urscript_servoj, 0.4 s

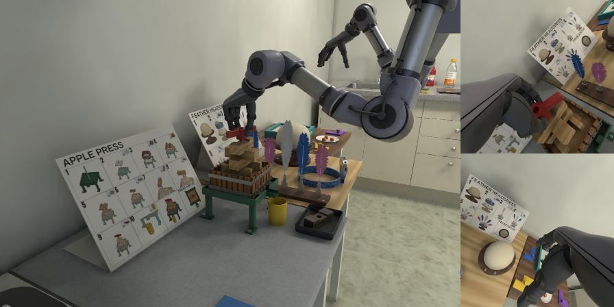R joints 15 14 133 14 -110 10, 459 -307 1209, 0 0 -100, 100 0 0, 96, tips 15 -12 123, 26 105 124, 5 106 125, -16 106 122, -40 102 103. L joints 0 19 117 22 -78 -2, 470 323 1056, 0 0 -100, -98 20 0, 27, tips 15 -25 124, 22 -68 125, 5 -67 125, -12 -43 56, -28 -40 51. Torso joints 730. Base. Camera -114 1117 1314, 59 -74 -32, -79 -62 -1
servoj([0.2585, 0.2479, 2.3255, 0.2437, -1.9177, 0.1794]) # right
rq_move(0) # right
set_thumb([0.015, -0.012, 0.123]) # right
set_index([0.026, 0.105, 0.124]) # right
set_middle([0.005, 0.106, 0.125]) # right
set_ring([-0.016, 0.106, 0.122]) # right
set_little([-0.040, 0.102, 0.103]) # right
servoj([-0.0044, 0.3270, 2.0401, 0.3886, -1.3589, -0.0325]) # left
rq_move(183) # left
set_thumb([0.015, -0.025, 0.124]) # left
set_index([0.022, -0.068, 0.125]) # left
set_middle([0.005, -0.067, 0.125]) # left
set_ring([-0.012, -0.043, 0.056]) # left
set_little([-0.028, -0.040, 0.051]) # left
set_torso([0.730])
set_base([0.000, 0.000, 0.0000])

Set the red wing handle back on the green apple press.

servoj([-0.0040, 0.3279, 2.0423, 0.3896, -1.3622, -0.0309]) # left
rq_move(141) # left
set_thumb([0.015, -0.018, 0.124]) # left
set_index([0.023, -0.075, 0.125]) # left
set_middle([0.005, -0.076, 0.125]) # left
set_ring([-0.012, -0.041, 0.063]) # left
set_little([-0.027, -0.038, 0.057]) # left
set_base([0.000, 0.000, 0.0002])
